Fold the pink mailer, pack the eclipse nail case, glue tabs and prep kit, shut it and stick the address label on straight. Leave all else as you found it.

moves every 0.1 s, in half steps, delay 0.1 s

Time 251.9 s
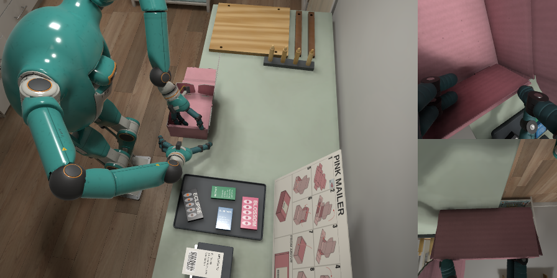C559 R470763405509559581401500511126t500407633i512591635m488591635e408687332 L477757417538588471579453460070t500544645i512458646m488457646e450650483

R502502502500498500500t500499499i500500501m500500501
R503504506500496498500t500503502i500496503m500496503
R504506509499496496500t500502502
R504508509499496496500t500502502
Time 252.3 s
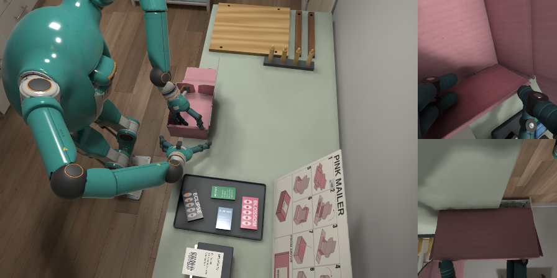C559 R470764405508559581400501509126t500409635i512589637m488589637e409688333 L477757417538588471579453460069t500544645i512458646m488457646e450650483

R504508509499496496500t500502502
R506508509499496494500t500505503i500494503m500494503
R506506511t500499500i500500501m500500501e511500506
R505504515500498498500t500503502i500498501m500498501 Lt500492501
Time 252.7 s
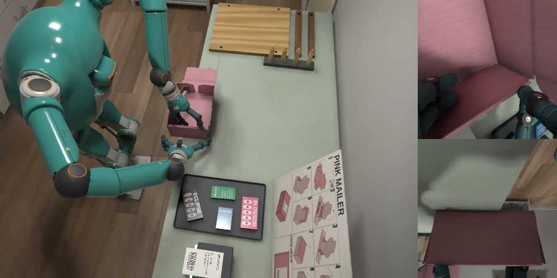C559 R471765408508559581400505506126t500413638i512585640m488585640e411689334 L477757417538588471578453460069t500544645i512458646m488457646e450650483

R503502520t500499500i500502499m500502499
R503502520
R505504517
R505504517
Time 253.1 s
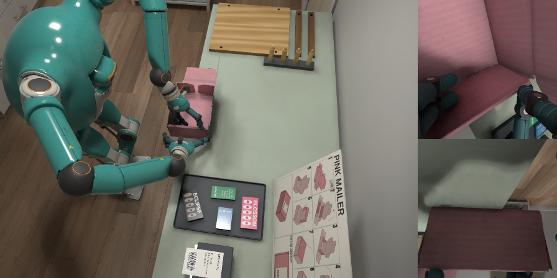C559 R471766412508559581400506505126t500412638i512586639m488586639e413689335 L477757417538588471578453460069t500544646i512458646m488457646e450650484

R503502518
Lt500492500
R502502502
hold
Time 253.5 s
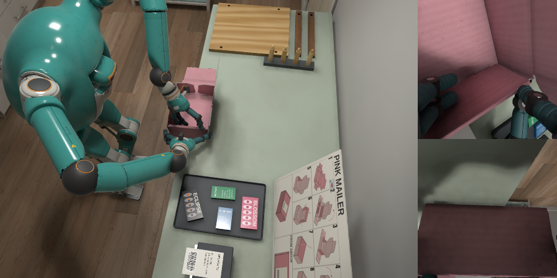C559 R472766415508559581400505505126t500412638i512586639m488586639e414689336 L477757417538588471578453460069t500544646i512458646m488457646e450650484

Rt500501500
R500500502
R501496506
R502492510
R503486508
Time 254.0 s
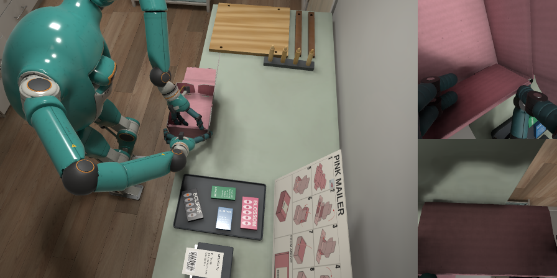C559 R472765416508559580400505506126t500412637i512586639m488586639e414689336 L477757417538588471578453460069t500544646i512458646m488457646e450650484

R501486506
R500492502
Rt500501500
Rt500503502i500498501m500498501
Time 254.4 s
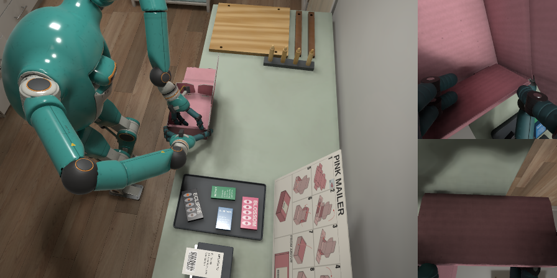C559 R472763416508559581400505506126t500411636i512586639m488586639e414688336 L477757417538588471578453460069t500543646i512458646m488457646e450650484

Rt500506503i500496502m500496502
R500500502t500510506i500493504m500493504
R501500508t500510505i500493503m500492503
R502500512t500507504m500493503
Rt500504502i500498501m500496502
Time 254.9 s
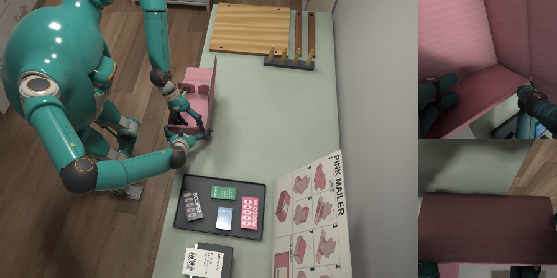C559 R472763417508559580400505506126t500416639i512581642m488582641e414688336 L477757417539588472578453460069t500543646i512458646m488457646e450650484

Rt500502501i500499501m500499501
Rt500502501m500500501
Rt500501501i500499500
Rt500500501i500501500m500501500 L496518503m500501500
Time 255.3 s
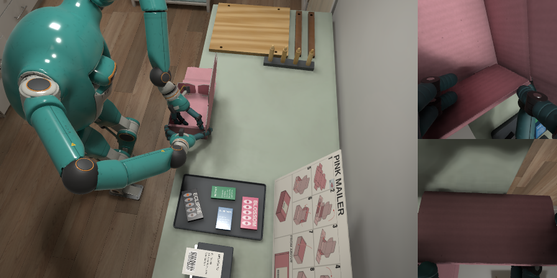C559 R472763417508559581400505506126t500414638i512581642m488583641e415688336 L477757417539588472578453460069t500543646i512458646m488457646e450650484

Rt500499500i500501499 L497522505
Ri500502499 L497526505t500493500m500501501
Ri500502499 L497530507
Rm500500499 L497534507m500501501
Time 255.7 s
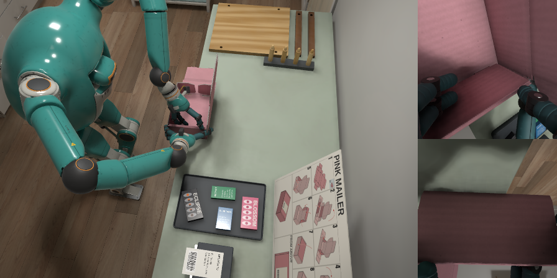C559 R472763417508559581400505506126t500411637i512583641m488585640e415688336 L477758417539587471578452460070t500545645i512458646m488457647e450650484

Ri500502499 L497536509
L497536509
Lt500489500
Rm500500501
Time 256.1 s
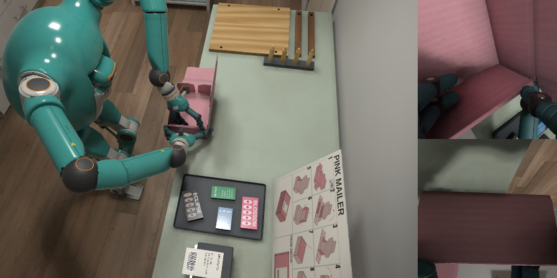C559 R472763418508559581400505506126t500411637i512585640m488585639e415688337 L477758418540587470577451460072t500547645i512458646m488458647e451651484

Rt500504502i500499501m500499501 Lt500487500m500500499
Lt500486501
hold
Lt500485501
Rt500506503i500497501m500496502 Lt500484501
Rt500512506i500492503m500491504 Lm500499500
Rt500520509i500486505m500485506 Lt500483501
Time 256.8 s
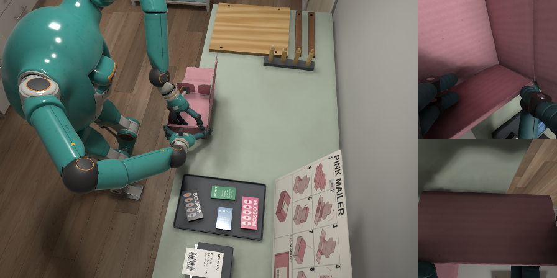C559 R472763418508559581400505506126t500413637i512582641m488585640e415688337 L477758418540586470577450461072t500547645i512458646m488458646e451651484

Rt500524510i500484506m500482507 L497534507
Rt500523509i500484506 Lt500483501
Rt500521508i500483506 Lt500483501
Rt500519508i500484506m500488505 Lt500482501m500501500
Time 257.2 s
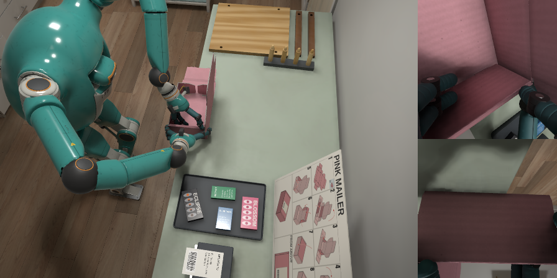C559 R472763417508559581400505506126t500418640i512579643m488579642e415688336 L477758418541586470577450461071t500545645i512458646m488457646e451651484

Rt500517507
Rt500516506i500485505m500489504
Rt500514506i500487505m500491504 Lt500482500
Rt500511505i500488504m500493503
Ri500489504m500494503
Rt500511505i500490504m500494503 Lt500482500
Rm500495503
Rt500510505 L495536505506496513500t500481499m500502500
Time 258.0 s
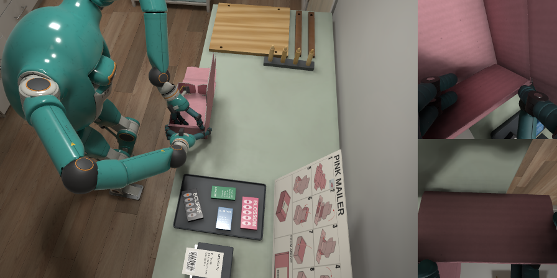C559 R472763417508559581400505506126t500417639i512579643m488580642e415688336 L478758418541586470577450461070t500545646i512458646m488457646e451651484

L495536505506494513500
L492536503508492513500m500502501e501520482
Rt500509505i500491503m500495502 L492538503506492513500e498518480
Ri500492503m500496501 Lm500503501e506522489
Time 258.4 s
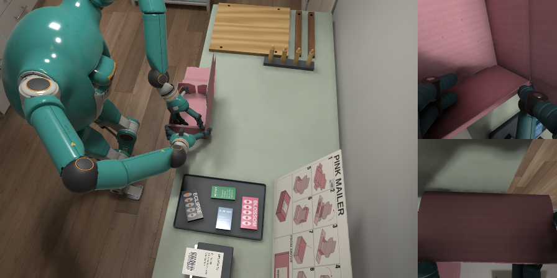C559 R472763417508559581400505506126t500416639i512579643m488581642e415688336 L477758417542586472579450464070t500544646i512458646m488456647e449650482

Rt500508504m500497501 Lt500481499
Ri500493503
Rt500509505i500492504 Lm500503500
Rt500511505i500490504m500495502
Ri500489504
Rt500507504i500493503m500497502 L495536505m500504500
Rt500501501i500499501m500500501 L495530505504498513500t500480498
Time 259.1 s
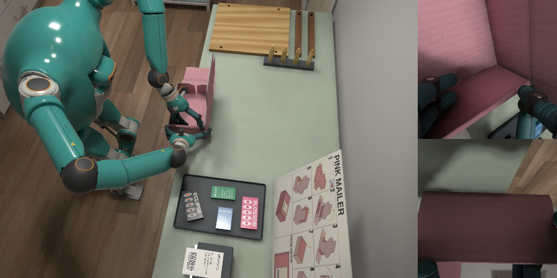C559 R472763417508559581400505506126t500416639i512579643m488580642e415688336 L477758417542586472579450464070t500544646i512458646m488457647e449650482

Rt500499500i500501500m500501500 L495526505506500511500
L495520505504500511500
Ri500499500 L494516503504502511500
Rt500502501 L494510503m500504499
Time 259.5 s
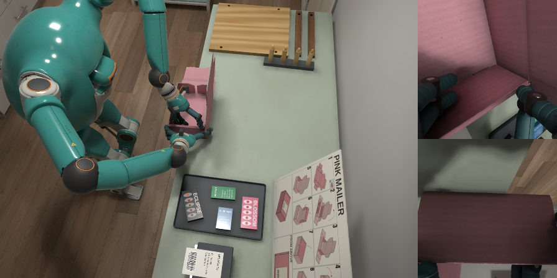C559 R472763417508559581400505506126t500413638i512581642m488583641e415688336 L478757417540587472579452462067t500542645i512458646m488457647e449649483

Rm500498500 L494508503504502509500m500504499
Rt500503501 Lt500486498
R502502502i500498501m500497501 Lt500488499
Lt500490499
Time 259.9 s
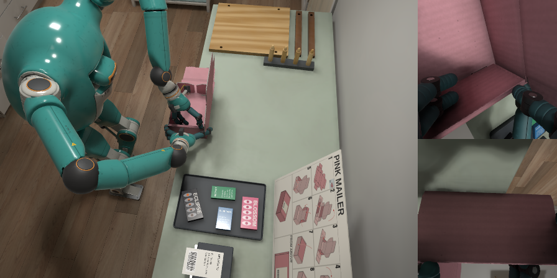C559 R472763418508559581400505505126t500415638i512581642m488582640e415688337 L478756417538588472579453460063t500538646i512458646m488458646e450649484

Rt500498499i500501500m500504498 Lt500491499
Rt500501501i500497501m500501500 Lt500492499m500502500
Rt500506504i500493503m500497502 Lt500493499
Rt500509505i500492504m500494503 Lt500494499
Rt500507503i500493503 Lt500495500
R500502502500500500500t500504502i500495502m500497501 Lt500496500m500501500
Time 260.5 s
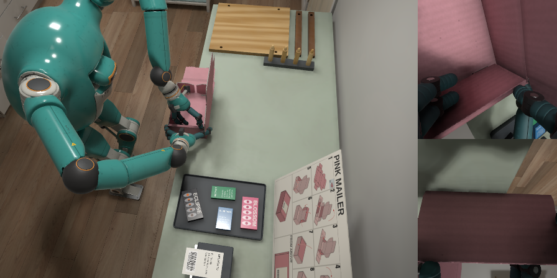C559 R472763418508559581400505506126t500417640i512581642m488582641e415688337 L478757418538588473579454461064t500539645i512458646m488459646e450649484

Rt500500501i500498501m500499501 L494512503501502504500t500496500
Rt500498499i500501499m500502499 L496510503t500497500m500500501
Rt500498498i500502498m500503498 L496510503501504504500t500497500m500499500
Rt500499499 L496508503503504504500t500497500
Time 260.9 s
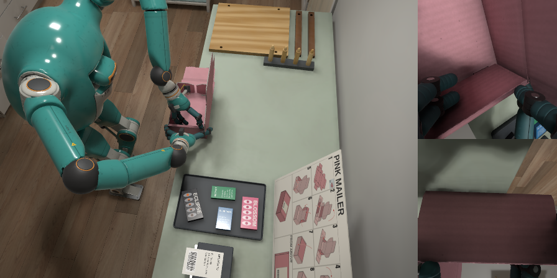C559 R472763418508559581400505506126t500414638i512583641m488584639e415688337 L478757418537588471579454459065t500541646i512458646m488459647e450649484

L498508502503504504500t500498500m500498500
Rt500499500 L498508502t500498500e512512508
L498508502500502502500e515512514
Rm500499501 Lt500499500e507508505
